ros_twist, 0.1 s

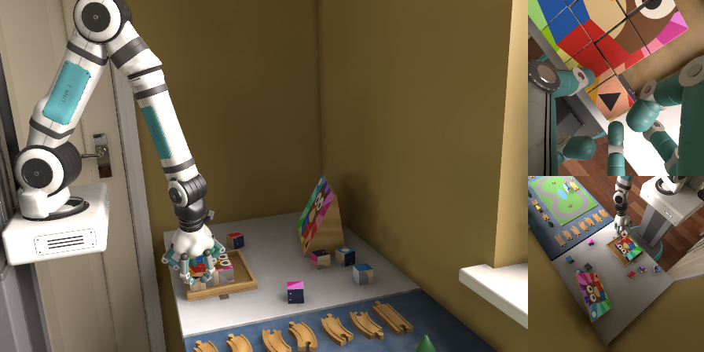R 364 -23 63, 2 24 -97, 0 -97 -24, 45, tips 0 -47 146, 26 -8 108, 13 18 147, -13 18 146, -25 -8 108. Base. Camera 258 -1185 631, 24 93 -27, 96 -26 -6

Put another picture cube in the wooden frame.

twist: {linear: {x: 0.090, y: 0.144, z: 0.101}, angular: {x: -0.10, y: -0.15, z: 0.68}}
gripper: {position: 0.045}
thumb: {thumb_x: 0.000, thumb_y: 0.000, thumb_z: 0.000}
index: {index_x: 0.000, index_y: 0.000, index_z: 0.000}
middle: {middle_x: 0.000, middle_y: 0.000, middle_z: 0.000}
ring: {ring_x: 0.000, ring_y: 0.000, ring_z: 0.000}
little: {little_x: 0.000, little_y: 0.000, little_z: 0.000}
cmd_vel: {linear: {x: 0.000, y: 0.000}, angular: {z: 0.00}}
